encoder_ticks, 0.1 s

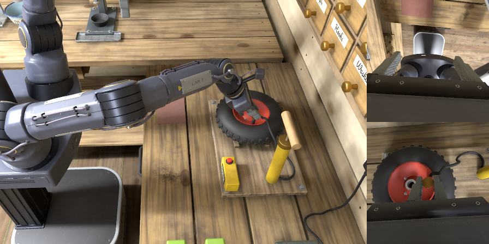R joints 0 67 35 57 -81 49 49, 749 -54 114, 60 2 -80, 4 -100 0, 21. L joints -52 21 -13 62 -11 109 37, 375 42 446, 0 0 -100, 0 -100 0, 110. Torso joints 525. Camera 473 -778 901, 4 66 -75, 100 -5 2
2047,2812,2452,2694,1122,2606,2608,21,1457,2292,1900,2757,1919,3291,2465,110,525

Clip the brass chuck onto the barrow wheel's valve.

2048,2812,2450,2697,1120,2603,2612,0,1457,2292,1900,2758,1919,3291,2465,110,526
